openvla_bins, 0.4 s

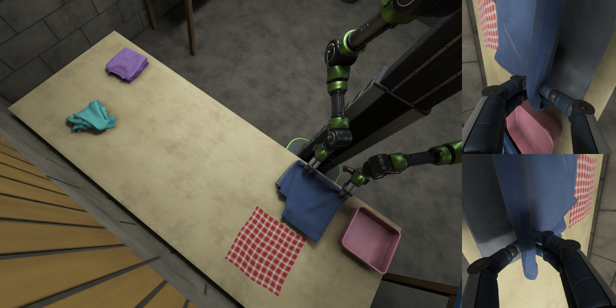R 371 81 1097, -48 76 44, -38 28 -88, 3, tips 0 -26 144, 12 -6 144, -12 -6 143. L 535 195 1083, -48 76 44, 37 -28 89, 3, tips 0 7 143, 12 -13 146, -12 -14 146. Base. Camera 1113, 8 -35 -93

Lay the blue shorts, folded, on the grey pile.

133 125 140 124 125 128 0 128 128 128 128 128 128 128 128 128 132 126 139 125 126 128 0 128 128 128 128 128 128 128 128 128 128 128 128
